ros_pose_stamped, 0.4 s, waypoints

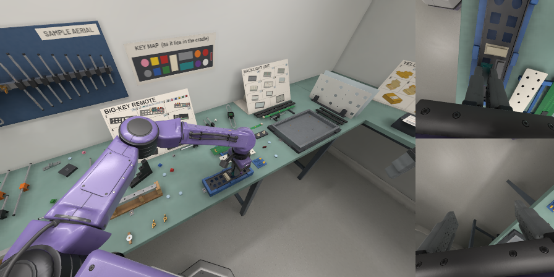R 461 -451 1164, 0 0 -100, 0 100 0, 94. L 526 -10 917, 0 0 -100, 74 67 0, 11. Base. Head 14 46. Camera 129 19 1514, 68 17 -72, 25 -97 0
right_pose: {position: {x: 0.4608, y: -0.4507, z: 1.1639}, orientation: {x: 0.002, y: -1.000, z: -0.002, w: 0.002}}
right_gripper: {position: 0.0940}
left_pose: {position: {x: 0.5257, y: -0.0103, z: 0.9167}, orientation: {x: -0.405, y: -0.914, z: 0.000, w: 0.001}}
left_gripper: {position: 0.0109}
base: {forward: 0.0000, left: 0.0000, turn_left: 0.000}
head: {pan: 0.248, tilt: 0.798}

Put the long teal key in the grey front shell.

right_pose: {position: {x: 0.4607, y: -0.4504, z: 1.1640}, orientation: {x: 0.002, y: -1.000, z: -0.002, w: 0.002}}
left_pose: {position: {x: 0.5268, y: -0.0097, z: 0.8991}, orientation: {x: -0.405, y: -0.914, z: 0.000, w: 0.001}}
left_gripper: {position: 0.0085}
